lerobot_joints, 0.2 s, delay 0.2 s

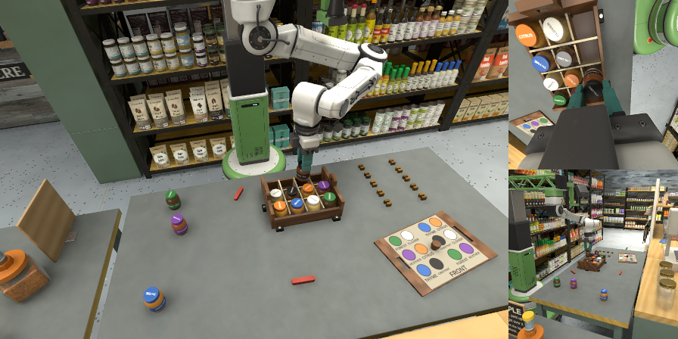R joints -87 73 102 134 -70 -93 42, 584 85 125, 0 0 -100, -100 1 0, 35. Torso joints 506. Base. Camera 1214 -148 689, -75 9 -66, 17 98 -7
{"j1.pos": -86.8, "j2.pos": 73.2, "j3.pos": 101.7, "j4.pos": 133.9, "j5.pos": -70.0, "j6.pos": -93.4, "j7.pos": 42.1, "grip.pos": 37, "t1.pos": 506.1, "forward.pos": 0.0, "left.pos": 0.0, "turn_left.pos": 0.0}

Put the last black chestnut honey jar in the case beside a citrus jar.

{"j1.pos": -87.8, "j2.pos": 70.9, "j3.pos": 106.8, "j4.pos": 131.5, "j5.pos": -64.9, "j6.pos": -90.7, "j7.pos": 43.9, "grip.pos": 0, "t1.pos": 506.2, "forward.pos": 0.0, "left.pos": 0.0, "turn_left.pos": 0.0}
